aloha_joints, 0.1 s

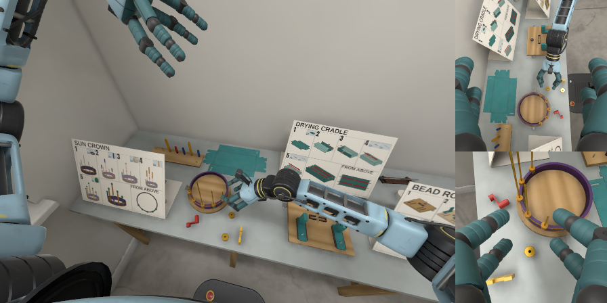R joints 54 34 -82 107 -113 42 -102, 418 67 192, 13 69 -71, 98 -18 0, 43, tips 19 -29 131, 19 30 131, -19 29 131, -19 -30 131. L joints 104 53 -58 86 -51 95 -129, 455 165 644, 9 -73 -68, -99 -2 -11, 112, tips 19 66 131, 19 -66 131, -19 -66 131, -19 66 131. Torso joints 812. Base. Camera 132 18 732, 66 14 -74, 21 -98 0
[1.819, 0.919, -1.005, 1.501, -0.893, 1.657, -2.246, 1.00, 0.019, 0.066, 0.131, 0.019, -0.066, 0.131, -0.019, -0.066, 0.131, -0.019, 0.066, 0.131, 0.951, 0.597, -1.434, 1.867, -1.978, 0.733, -1.776, 0.38, 0.019, -0.029, 0.131, 0.019, 0.030, 0.131, -0.019, 0.029, 0.131, -0.019, -0.030, 0.131, 0.812, 0.000, 0.000, 0.000]

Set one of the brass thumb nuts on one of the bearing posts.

[1.819, 0.918, -1.005, 1.501, -0.894, 1.657, -2.245, 1.00, 0.019, 0.066, 0.131, 0.019, -0.066, 0.131, -0.019, -0.066, 0.131, -0.019, 0.066, 0.131, 0.931, 0.638, -1.439, 1.814, -1.892, 0.685, -1.907, 0.38, 0.019, -0.029, 0.131, 0.019, 0.029, 0.131, -0.019, 0.030, 0.131, -0.019, -0.030, 0.131, 0.812, 0.000, 0.000, 0.000]
